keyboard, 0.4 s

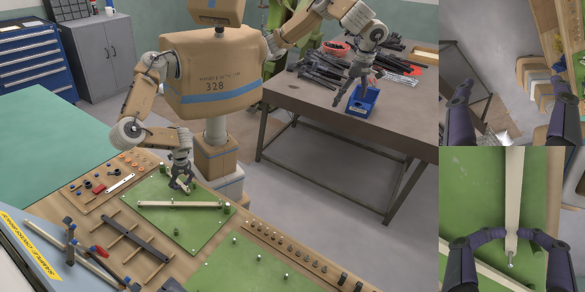R -137 886 844, -1 100 1, 76 0 65, 14, tips 0 -16 130, 0 15 131. L 491 467 900, 0 100 0, -87 0 -49, 126, tips 0 75 146, 0 -74 147. Base. Camera 900, 2 61 79, 100 -3 0

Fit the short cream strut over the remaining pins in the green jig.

R> z5 thumb 0 -26 17 index 0 37 30
